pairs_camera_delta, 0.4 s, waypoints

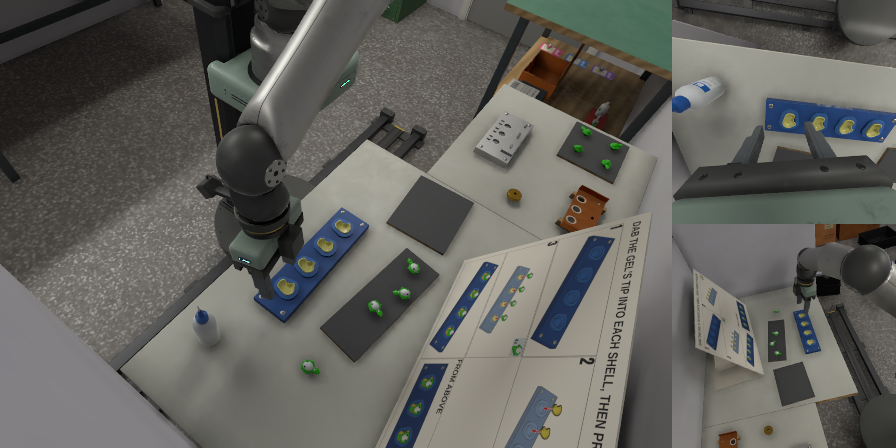R -88 75 638, 3 65 76, 41 -70 59, 57. Base. Camera 636, 10 -58 -81

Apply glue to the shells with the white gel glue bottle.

position x=-44 y=-3 z=-9 rotation rx=-15.3 ry=+21.2 rz=-11.2 | base forward=+0 left=+0 turn_left=+0.0
